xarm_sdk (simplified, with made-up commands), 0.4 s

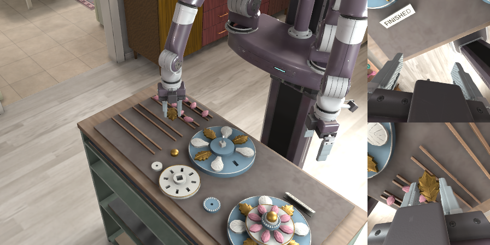R 462 -151 972, -1 -1 -100, 80 -60 0, 40. L 294 327 1040, 0 0 -100, -58 -81 0, 94. Base. Camera 1132 648 1834, -51 -56 -66, -74 67 0
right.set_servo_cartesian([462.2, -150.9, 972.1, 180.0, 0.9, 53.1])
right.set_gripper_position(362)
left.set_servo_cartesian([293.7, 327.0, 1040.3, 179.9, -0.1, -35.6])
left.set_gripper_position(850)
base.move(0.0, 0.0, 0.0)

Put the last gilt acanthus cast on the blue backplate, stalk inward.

right.set_servo_cartesian([450.2, -50.9, 990.3, 180.3, 0.4, 61.0])
right.set_gripper_position(318)
left.set_servo_cartesian([293.5, 327.0, 1040.4, 179.9, -0.1, -35.6])
base.move(-0.2, 0.1, 0.0)
